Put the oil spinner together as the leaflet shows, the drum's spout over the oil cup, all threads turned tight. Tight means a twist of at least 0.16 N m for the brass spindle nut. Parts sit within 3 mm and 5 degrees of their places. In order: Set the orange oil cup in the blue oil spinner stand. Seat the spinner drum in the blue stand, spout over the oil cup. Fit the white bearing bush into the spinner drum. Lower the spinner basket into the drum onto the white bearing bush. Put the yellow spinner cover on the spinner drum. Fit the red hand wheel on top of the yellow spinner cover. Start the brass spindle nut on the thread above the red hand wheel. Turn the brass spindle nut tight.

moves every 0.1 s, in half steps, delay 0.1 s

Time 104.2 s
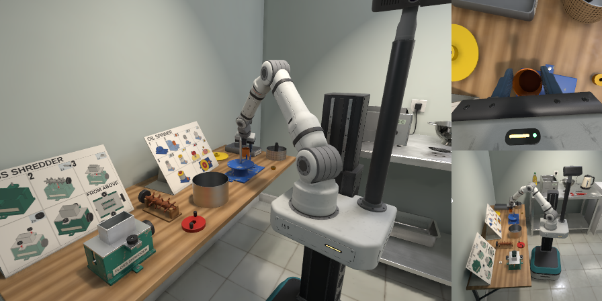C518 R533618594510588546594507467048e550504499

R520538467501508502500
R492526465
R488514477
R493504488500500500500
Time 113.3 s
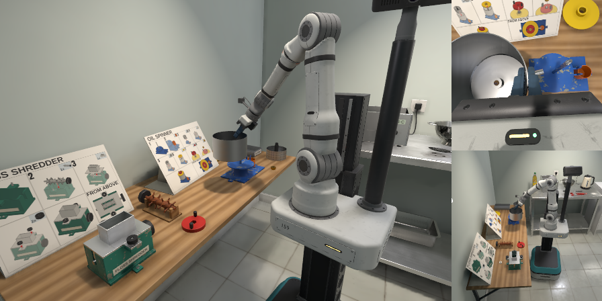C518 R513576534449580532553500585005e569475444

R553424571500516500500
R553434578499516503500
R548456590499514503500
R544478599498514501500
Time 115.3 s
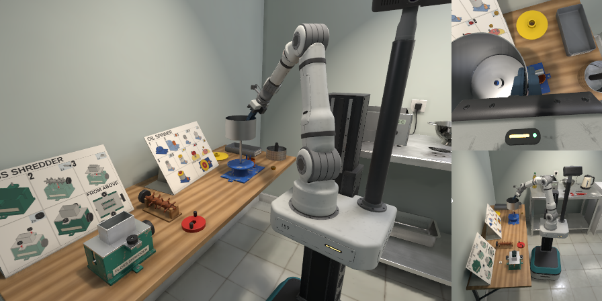C518 R531567570456580541569502572005e569479462

R501522497
R501524497
R502524499
R499528498
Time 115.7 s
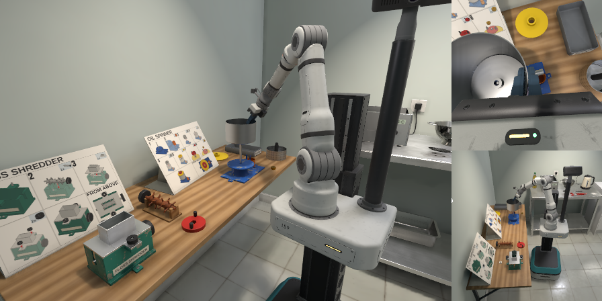C518 R531571570456580541569502572005e569480464

R499536498
R499548498
R501568497
R501580497
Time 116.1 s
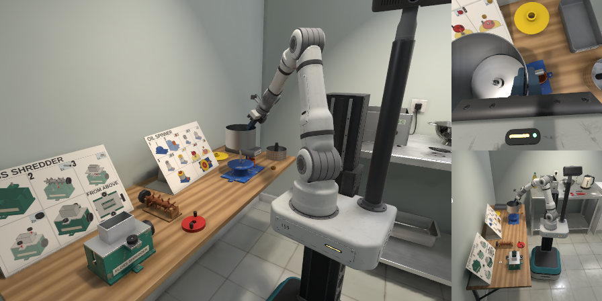C518 R531580570456580541570502572005e568481468

R501586497
R501582497
R501564497
R501544497
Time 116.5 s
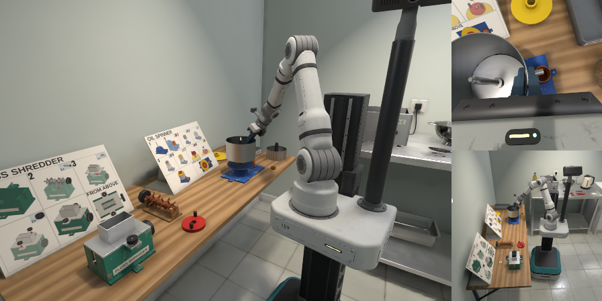C518 R531597570456579541570502572005e567485477

R501530497
R501528497496500500500
R501522497
R498512497498498501500
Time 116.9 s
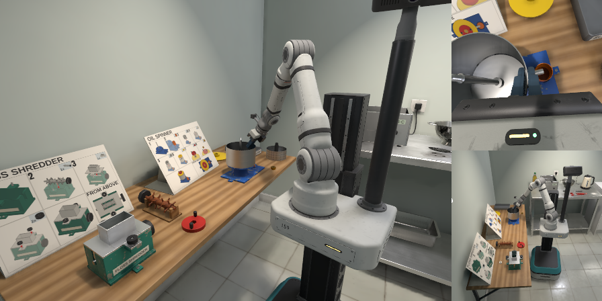C518 R531604570456580541570502572005e566488482

hold
hold
hold
R500498500498500501500
hold
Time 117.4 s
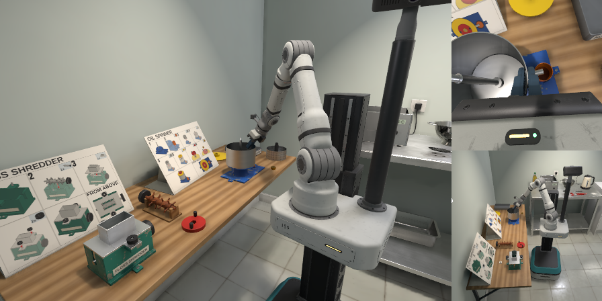C518 R531604570456580541570502572005e566489483

hold
hold
R500500500500500500517
hold
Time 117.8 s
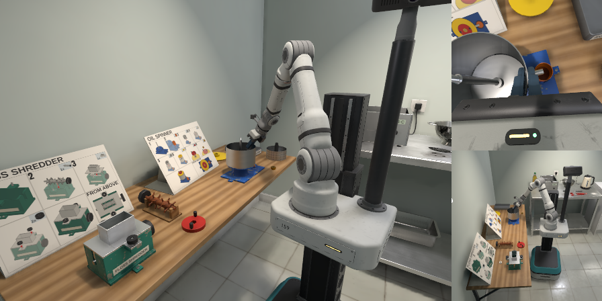C518 R531604570456580540570502572005e566489483

hold
hold
hold
hold
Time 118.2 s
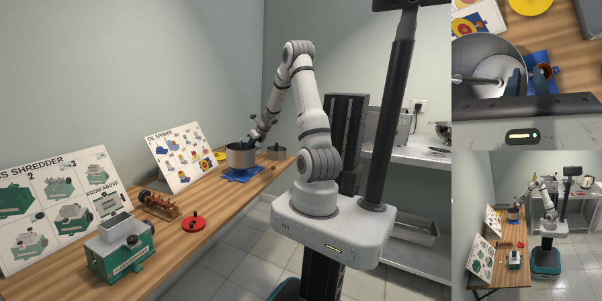C518 R531604570456580540570502572022e566489483

hold
R499492498
R498482497
R498460485501498502503
R497438472501496502508
R489440444500490500500
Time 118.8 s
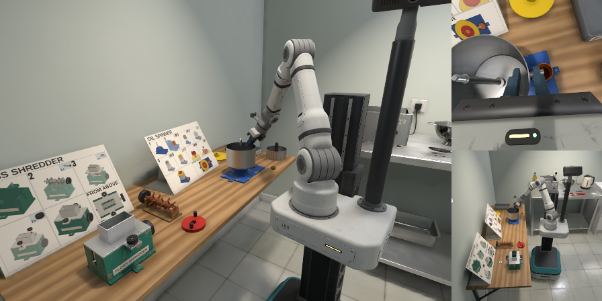C518 R531601569456580540569502572022e566487480

R478458415496484498507
R462480399493478497500
R450492395493474497500
R436500396493470497500
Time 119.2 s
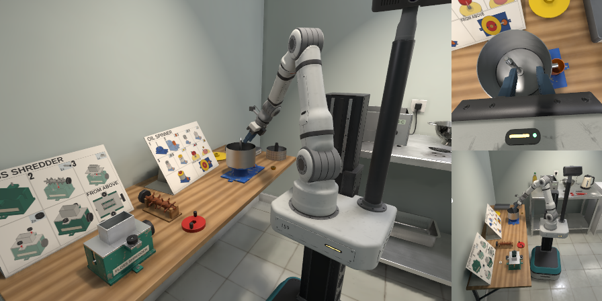C518 R527591554452581534562503579033e567480466

R428500401492468498504
R422500407493466497500
R420500408493464497500
R419500409496462498500
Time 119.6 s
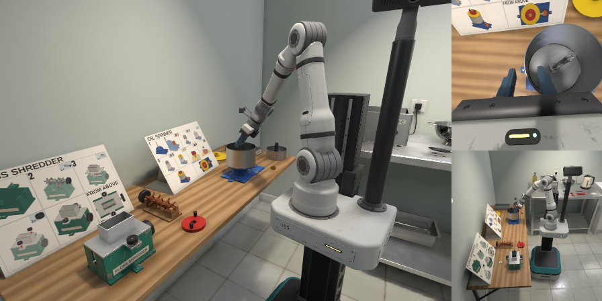C518 R513591534448583520544505590037e565478458

R417500410496462498500
R416500413496462498500
R416500413496460498503
R418500412497460499500
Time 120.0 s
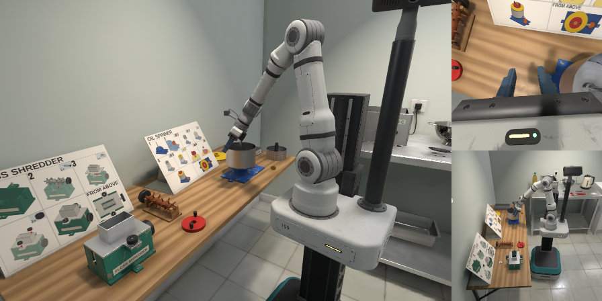C518 R496591516447585504519507598037e561477454

R417500415499460498505
R417502415498460497500
R417504415498460497500
R417506415499460498500
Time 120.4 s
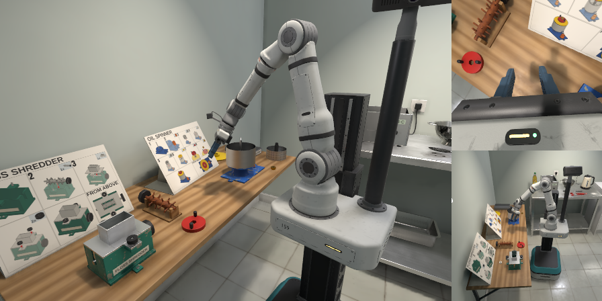C518 R479592498450586489491508599042e555478453

R417508415499460498500
R417512417499462498500
R416518420498462497500
R414522421500464496500
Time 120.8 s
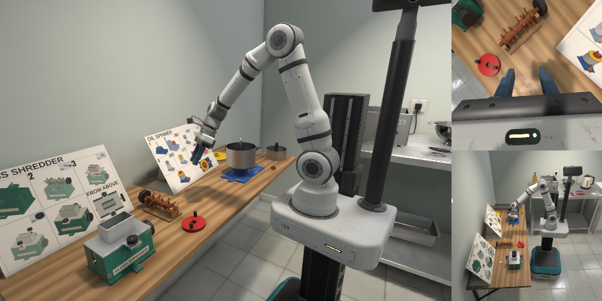C518 R463593481457587475464509593042e545481453

R414526424501464497503
R415530426501466497500
R417534429501468497500
R416538432502470499500
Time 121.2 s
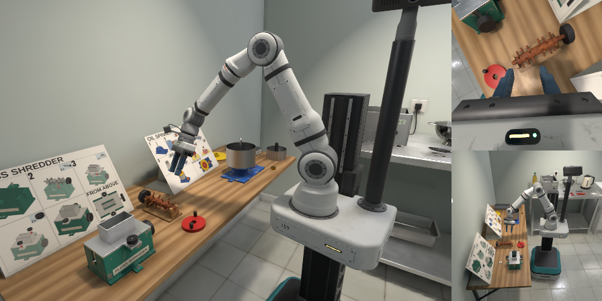C518 R446599465468588466442510581045e530487453

R414542433502470499500
R415544435502472499500
R415544435503474501500
R415542435504474502500
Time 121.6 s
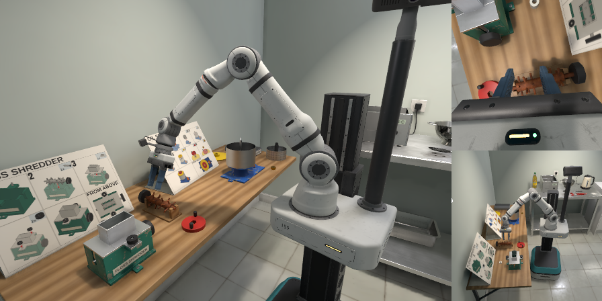C518 R429607451477589461427510567045e513497451

R415542435505474504500
R414544436505476504500
R414544436506478506500
R417542438506478506500
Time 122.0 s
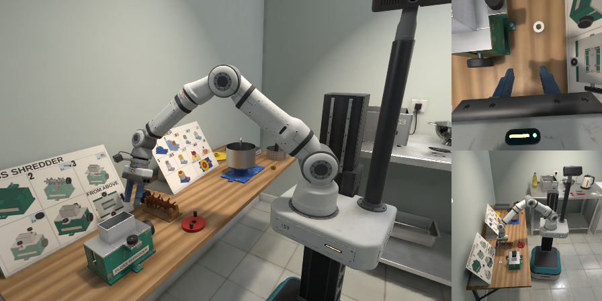C518 R412616438483590461415507553045e498511446

R421538440505480509500
R436530453504484507500
R455520469503490505500
R476510484502496503500
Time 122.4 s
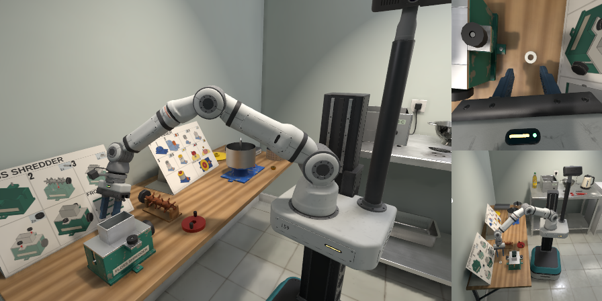C518 R396624427485591462409502540045e487526440

hold
R498500501499500503500
hold
hold
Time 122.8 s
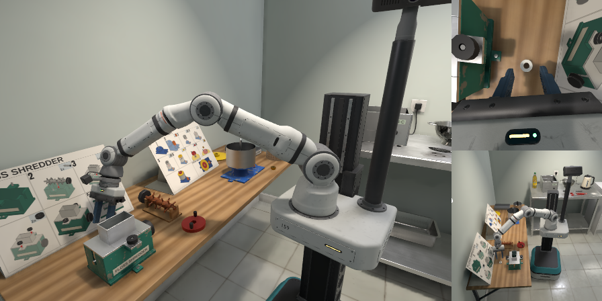C518 R393626424484591463408500539045e485529438

R499512494
R497528488
R496548482
R496554482
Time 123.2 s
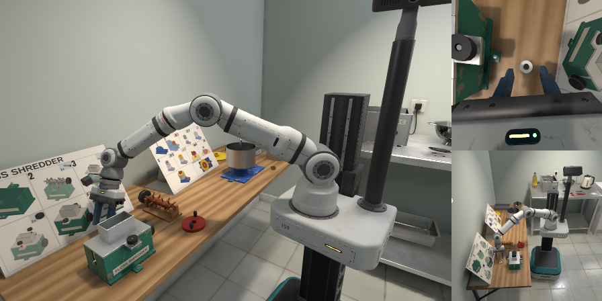C518 R393628424484591462408500539045e484531438

R496542486500502500500
R498526492
R498510497500500500500
hold
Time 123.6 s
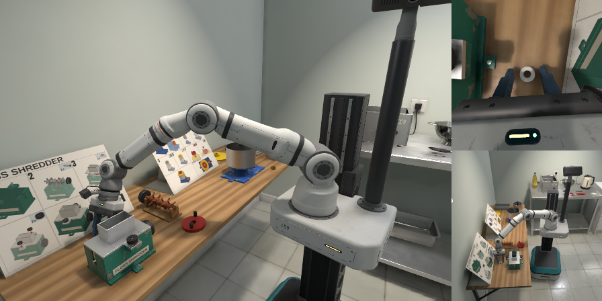C518 R392637421484591463408500539045e482536437

hold
R501500502500500500477
hold
R500500500
hold
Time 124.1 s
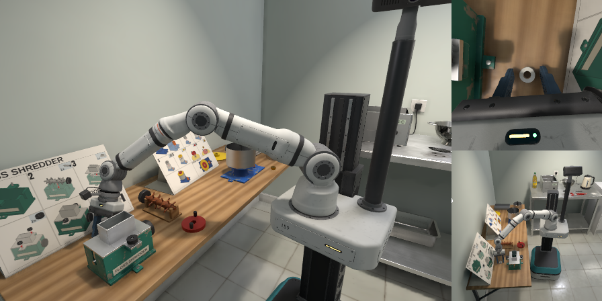C518 R392638421484591462408500539045e482536437

hold
hold
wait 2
R501486502500500500496
R505470504500502500500
